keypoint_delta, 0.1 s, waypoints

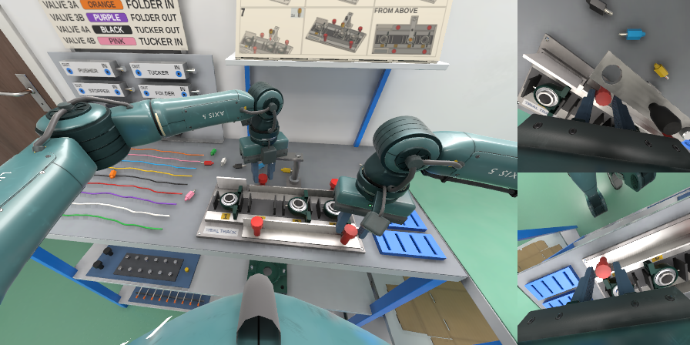R 194 342 210, 0 100 1, -96 0 28, 34. L 12 343 376, 0 100 0, 95 0 31, 32. Base. Head 0 41. Camera 409, 0 66 75, 100 0 0

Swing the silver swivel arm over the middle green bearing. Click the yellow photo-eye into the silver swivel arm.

R501498501496499501504499499 L500498499500499502500499501 B500500500 E499500
